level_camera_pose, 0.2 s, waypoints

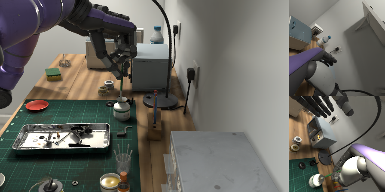R -67 378 1006, 29 95 -11, 74 -14 65, 0, tips 26 68 216, 30 94 219, 11 60 142, -18 75 98, -39 74 89. L -113 232 1260, 93 1 -38, -35 -37 -86, 168, tips 26 18 216, 37 -182 218, 7 -183 219, -22 -184 213, -49 -181 180. Camera 563, 1 42 91, 100 -3 0
R483594501529595489574486565000t500500500i500500500m500500500r500500500l500500500 L472558565593501462465463414168t500500500i500500500m500500500r500500500l500500500

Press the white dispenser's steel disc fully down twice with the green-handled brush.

R483592501528595488574486565000t503522492i503478491m500500504l501500500
